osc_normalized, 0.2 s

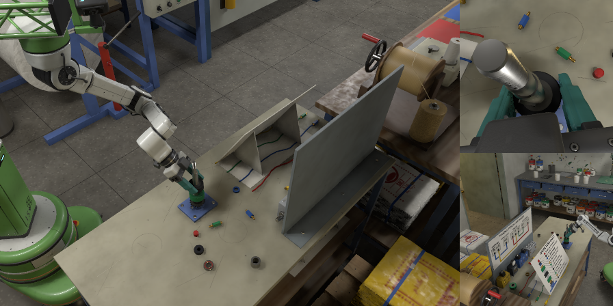R 751 -208 133, 63 -26 -74, -38 -93 0, 54. Base. Camera 792 -1134 1231, 6 70 -72, 100 -8 0

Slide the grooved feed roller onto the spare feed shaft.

[0.004, -0.001, 0.000, 0.000, 0.000, 0.000, -0.49, 0.000, 0.000, 0.000]
